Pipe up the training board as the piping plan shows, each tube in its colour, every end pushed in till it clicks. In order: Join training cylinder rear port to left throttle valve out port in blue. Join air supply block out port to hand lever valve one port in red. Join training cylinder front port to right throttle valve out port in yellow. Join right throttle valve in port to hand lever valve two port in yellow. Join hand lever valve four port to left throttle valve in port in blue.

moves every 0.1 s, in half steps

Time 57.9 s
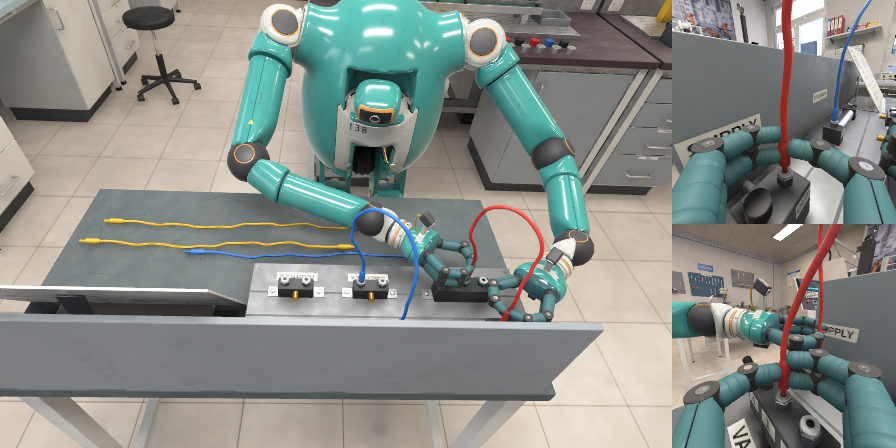C545 R577648370582498442442491419003t500489628i512510630m488510630e461636432 L584645342426504432433510574003t500511628i512491632m488491631e643640455

R500514500 L500512500
R500524498502500502500 L500522500502498498500
R500528498 L500528500
R500530500503500504500 L500530500504500497500
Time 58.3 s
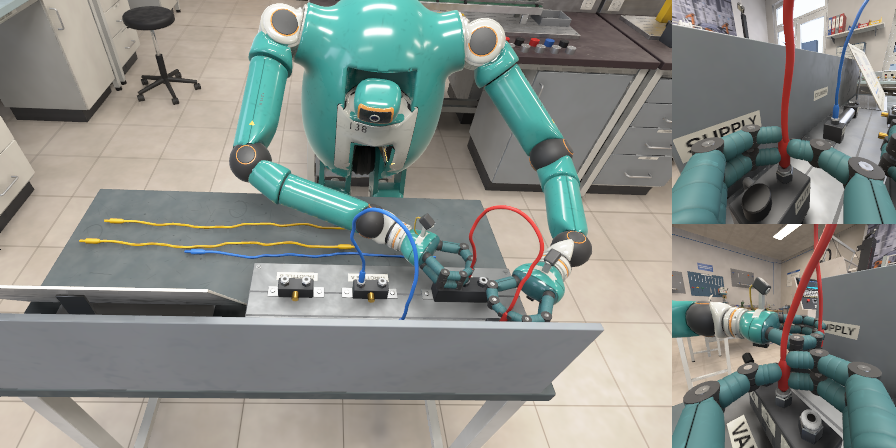C545 R577650370582499442442491419003t500489628i512510630m488510630e462638433 L584646342427505432432510573003t500511628i512491632m488491631e642640455

R500536500 L500536500
R502534498503498504500 L500540500504500497500
R502536498 L500534500504500497500
R502534498
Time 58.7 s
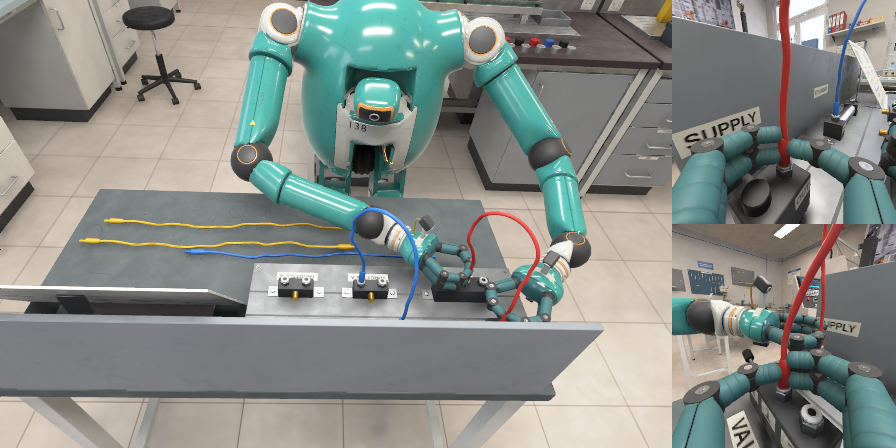C545 R577651370582499442443491419003t500489628i512510630m488510630e463638433 L584648342427506432432510573003t500511628i512491632m488490631e641641455

R502522498502500502500 L500522500
R500510498502500500500 L500510500500500500500
R500502498 L500502500498500502500
R502498498498500498500 L500498500
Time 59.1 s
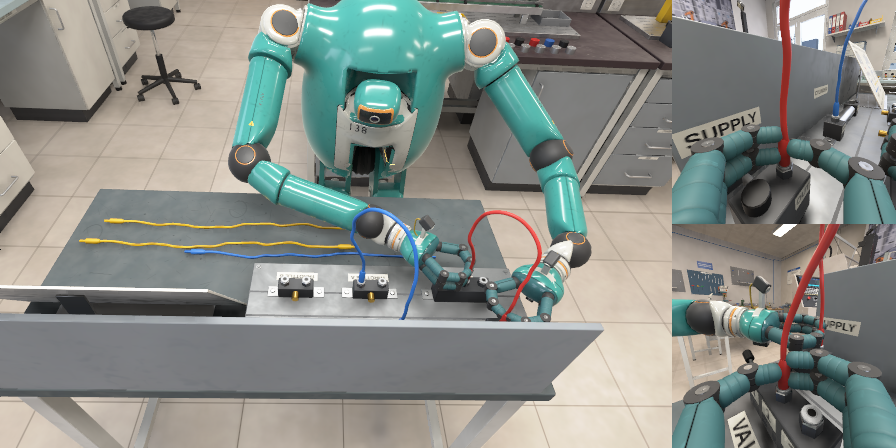C545 R577651370582500442443491419003t500489628i512510630m488510630e462637432 L584648342427506432432510573003t500511628i512491632m488490631e642641455

R502498498 L500496500
L500498500
R502506498500500500500 L498504500
R502512498502500502500i500485491m500485491 L498510500
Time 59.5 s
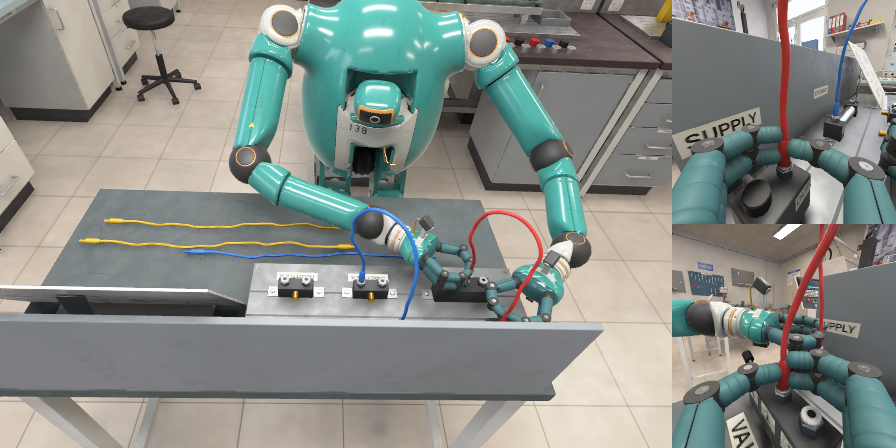C545 R577651370582499442442491419003t500489628i512510630m488510630e462638433 L584648342427505432432510573003t500511628i512491632m488490631e643641456

R500508500t500511493i500490494m500490494 L498508500t500488492i500512491m500511492
R500504500500500500500t500500499i500500499m500500499 L500504500t500499498i500500496m500500497
R502502500t500492502i500507501m500507501 L500502500t500507502i500492498m500492499
Rt500491502i500508500m500508500 Lt500509502i500491498m500492499
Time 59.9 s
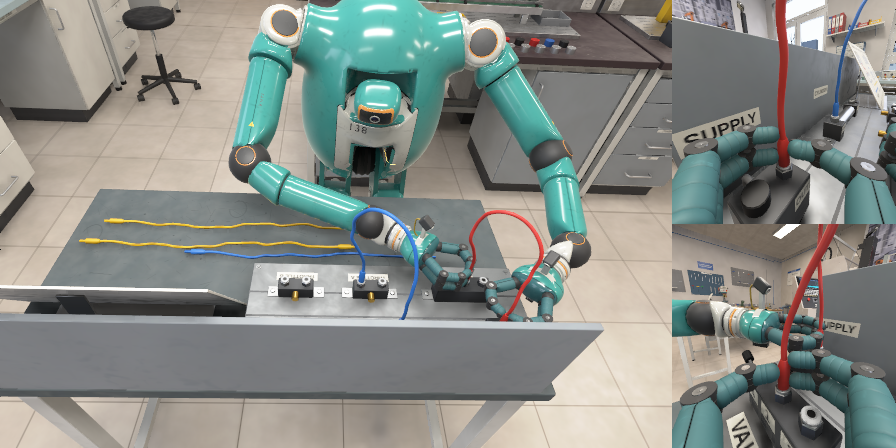C545 R577651370582499442443491419010t500486628i512513630m488513630e462638433 L584648342427505432433510573010t500514628i512487631m488487630e642641456

Rt500491503i500509501m500508501 Lt500510503i500492499m500492501
Rt500496501i500504500m500504500 Lt500505501i500495500m500496501
R498504500t500499500 L500504500t500501500i500499501m500499501
Rt500501499 Li500501500
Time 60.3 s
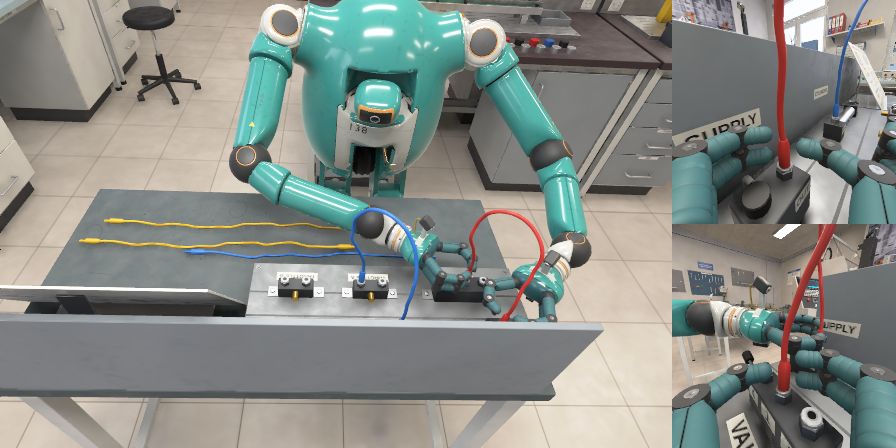C545 R577651370582499442442491419022t500480630i512519630m488519630e462638433 L584647342427505432432510573022t500520630i512481631m488481631e642641456

L500506500i500501500
Rt500501500 L500508500t500499500
hold
hold
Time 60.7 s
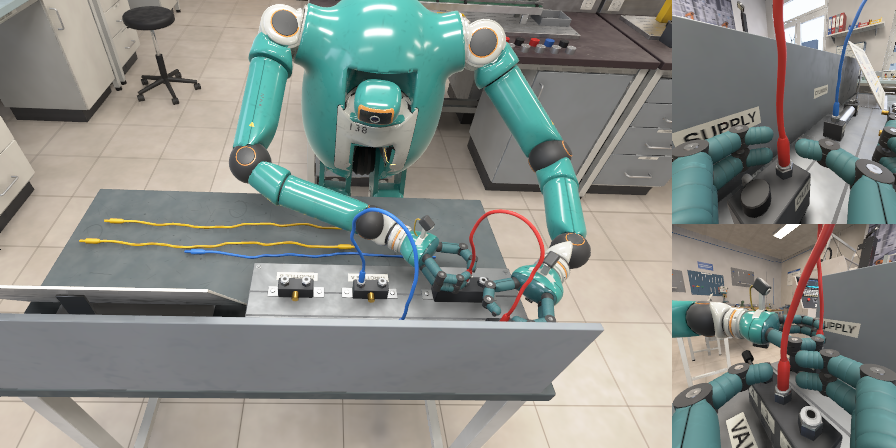C545 R577651370582499442442491419021t500481629i512519630m488519630e462638433 L584648342427505432432510573021t500519630i512482631m488482631e642641456

R495500505 L507502507
R485498510 L517500518e520496515
R476492518 L531494530e533492530
R469488523 L544488542e540492543
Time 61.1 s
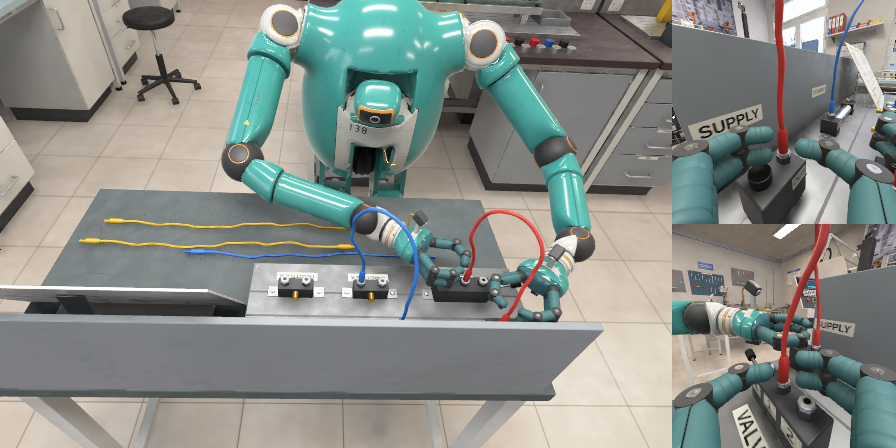C545 R573649373582499442442491419020t500481629i512519630m488519630e458637433 L589647347427505432432510573021t500519630i512482631m488482631e646641459

R465480523 L559480556e548488556
R463480525 L566482565e552486565
R465478525 L570480567500502502500
R465484525 L570486567
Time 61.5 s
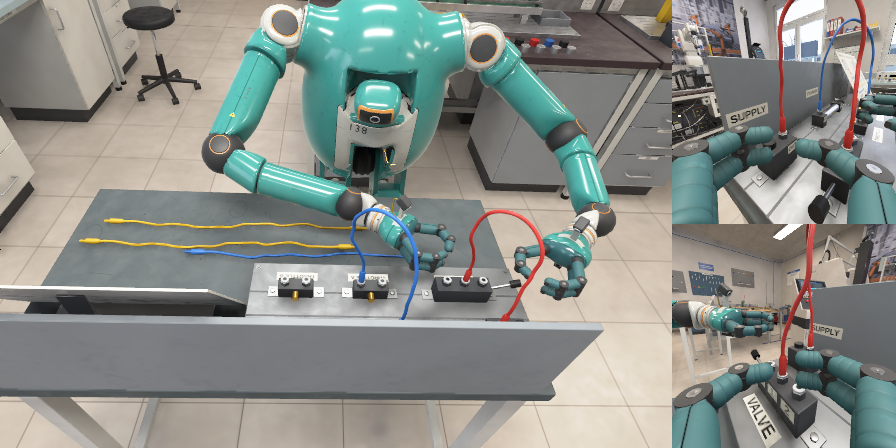C545 R565645378582499442442491419020t500481629i512519630m488519630e448632433 L605642361427505432432510573020t500519630i512482631m488482631e657637474

R463486523500498500500 L560486564502502500500e525496565
R455492523503494504500 L547490562504502497500
R441494525505490507500 L526494557505504493500
R429494526508486511500 L501498550509508491500
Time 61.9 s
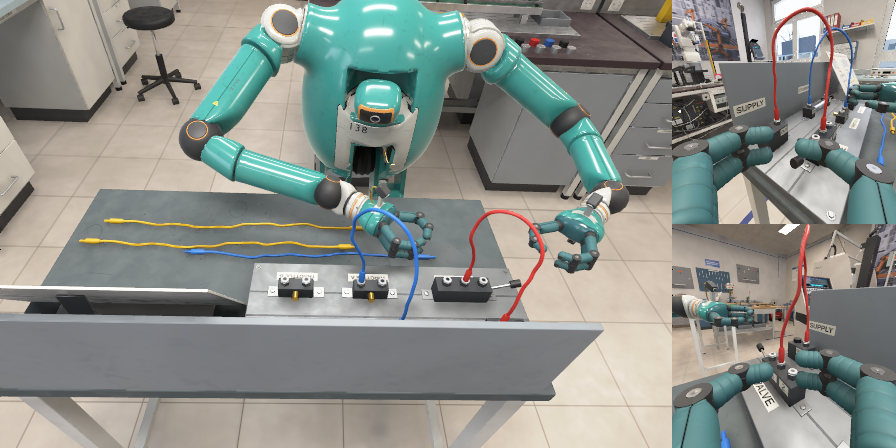C545 R556643383584503445446491416020t500481629i512519630m488519630e436626436 L613640373426509433434510574020t500519630i512482631m488482631e664634487

R417494526510482515500 L474498544512510486500
R407496525513478518500 L455496541516510484500
R402496524513478522500 L449498540518510481500
R400496524511478523500 L449498538518510481500
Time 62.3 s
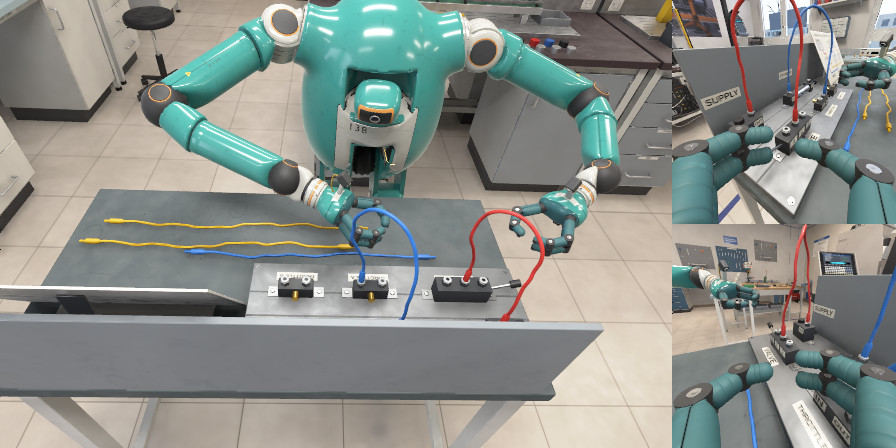C545 R533642390589522461462491408020t500481629i512519630m488519630e418611444 L603639384424527441441509580020t500519630i512482631m488482631e670621490

R402496524511478523500 L449498538516510482500e520416481
R401500526510480525500 L447498538515512480500
R398498525508482525500 L447500536515512480500
R398500523510482525500e463450550 L446502534515510480500
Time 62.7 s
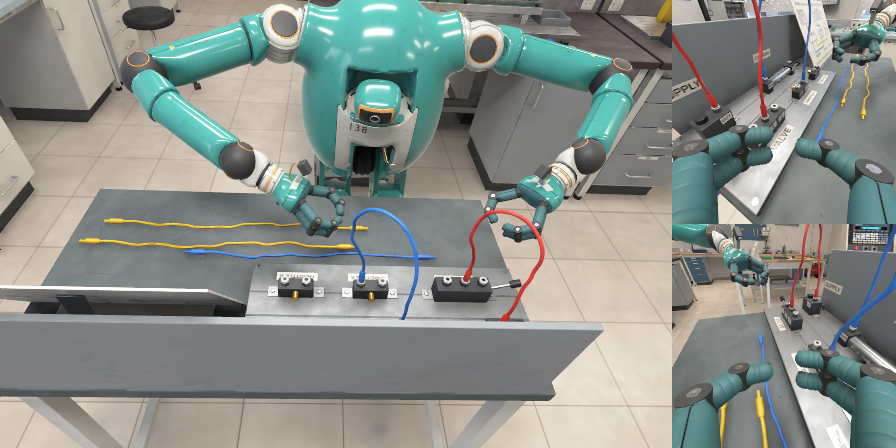C545 R511642396588541476477493403020t500481629i512519630m488519630e406601457 L591640392424544452450507586020t500519630i512482631m488482631e673603485

R398502523508484525500e470446545 L446502534515510478500
R398502523506486525500 L448502534515512478500
R398502521506486525500 L446504532513512478500
R396502521506488527500 L444506530513510476500
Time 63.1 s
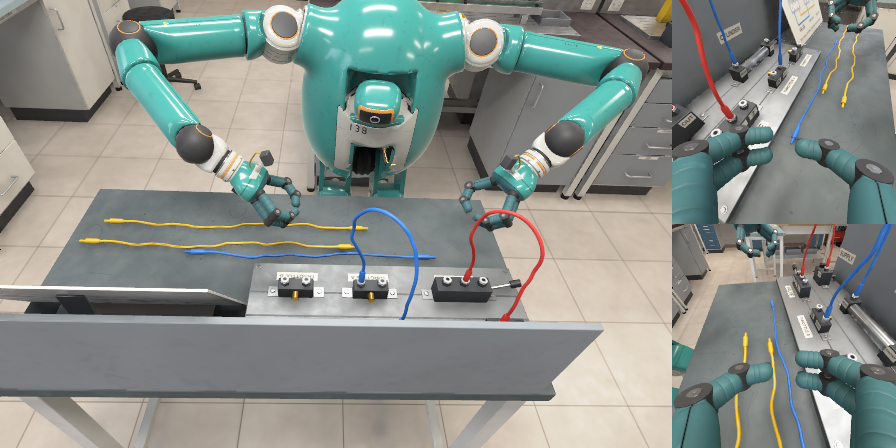C545 R488643402580558487488494401020t500481629i512519630m488519630e400590467 L578641400430561464459506591020t500519630i512482631m488482631e672594476

R396508521506490527500 L443508528513510476500
R398510521506490525500 L445508528511510476500
R398510521504490526500 L443510526511510476500
R400510518504492528500 L443512524511510476500
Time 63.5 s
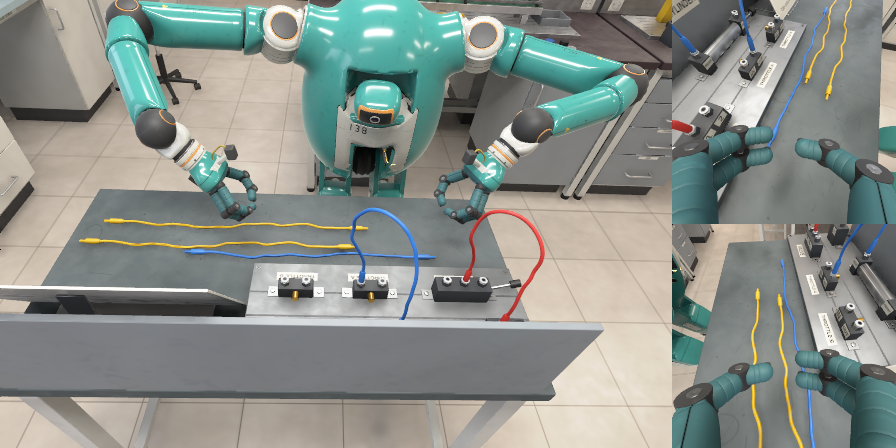C545 R464645407568573494496495400020t500481629i512519630m488519630e397582476 L565643406440576475467505594020t500519630i512482631m488482631e666597462

R402514518504494528500 L445514524511512476500e453512424
R399516516502494528500 L443516522509512477500
R397518517502496528500 L442518520508512475500
R399520516502496526500 L442520520508510475500
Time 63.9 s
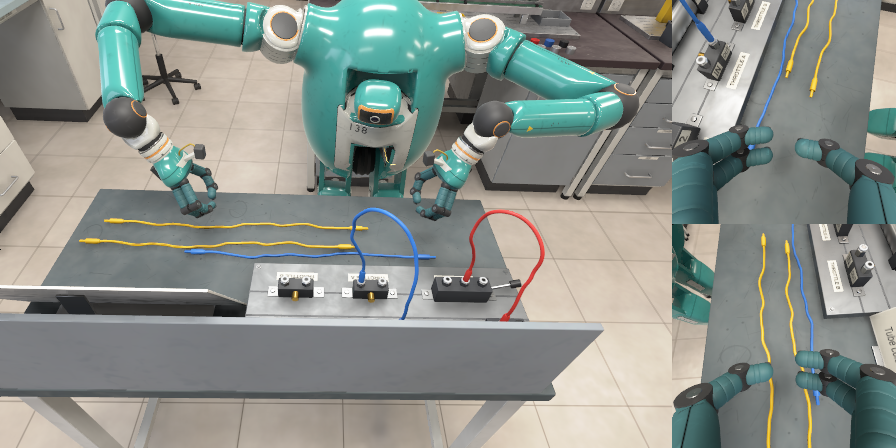C545 R442649411551586498501497400020t500481629i512519630m488519630e397577481 L552648412453587486476503597020t500519630i512482631m488482631e653600445

R399520516502496526500 L442520520507510477500
R399522514502498528500 L442522518507512477500
R401524514502498528500 L442526516507512475500
R403526512502500526500 L443528514505510475500
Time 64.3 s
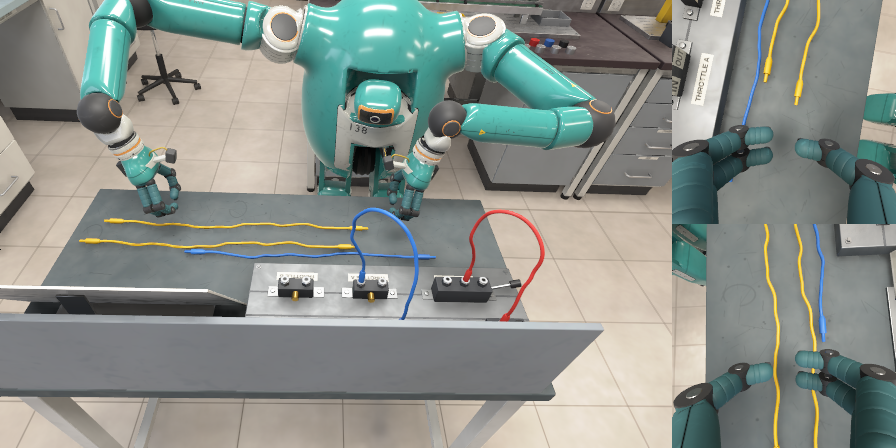C545 R419654414533594499503498400020t500481629i512519630m488519630e397575485 L540653416470595493485502599020t500519630i512482631m488482631e635603430

R402526510502500526500 L443528512505510475500
R404528510502500526500 L445528510505510477500
R406530507500500526500 L445532510503512477500e400496468
R410530505500500526500 L447532508503510477500
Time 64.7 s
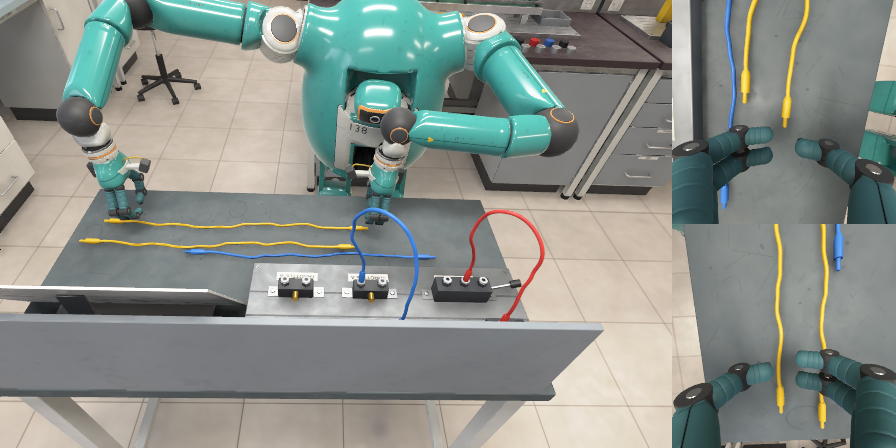C545 R397661416514599500503499400020t500481629i512519630m488519630e396576485 L527661419487599498493501600020t500519630i512482631m488482631e613603421

R418528506501500524500 L450528505501508480500
R432524504501500520500e501504490 L458526504502508484500
R452516501500500514500 L472518504500506488500
R472508500499500508500 L484512502501504492500
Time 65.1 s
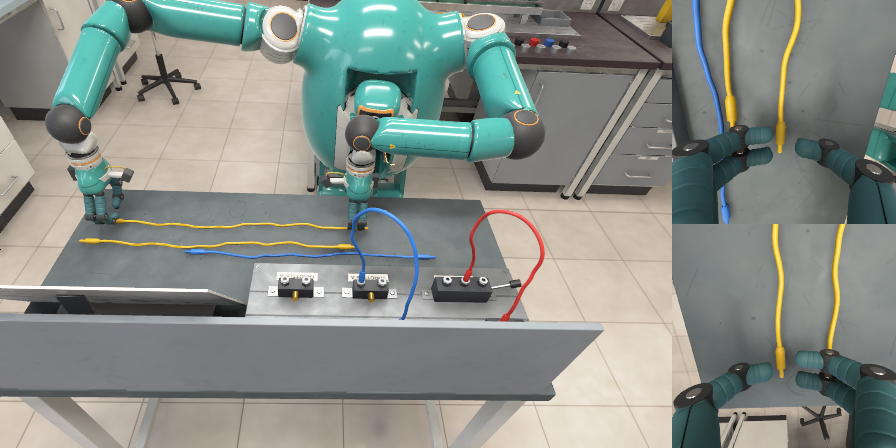C545 R383665416502600500503500400020t500481629i512519630m488519630e396577483 L520666420499600500498500600020t500519630i512482631m488482631e596604419

R486506502 L492506501
R496502501500500502500
hold
hold
